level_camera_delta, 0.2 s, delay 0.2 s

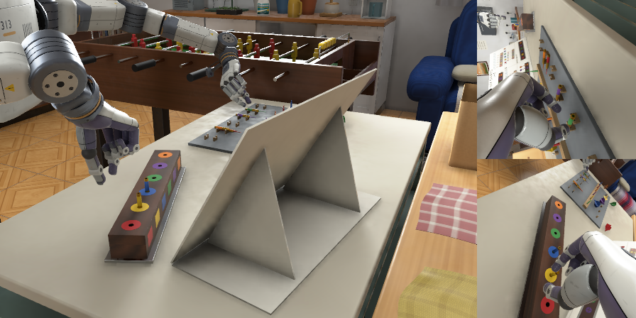R -219 314 679, 0 100 0, 30 0 95, 10, tips 15 29 124, 15 64 125, 6 43 74, -10 40 66, -22 39 60. L 19 403 1396, 63 71 -33, 46 0 89, 10, tips 15 -29 124, 15 -65 126, 7 -43 74, -10 -40 66, -21 -39 59. Base. Camera 448, 0 40 92, 100 0 0

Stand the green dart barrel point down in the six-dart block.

R500500500500500500499t500500500i500500500m500500499r500500500l500500500 L515518493501500500501t500500500i500500500m500500500r500500500l500500500 B500500500
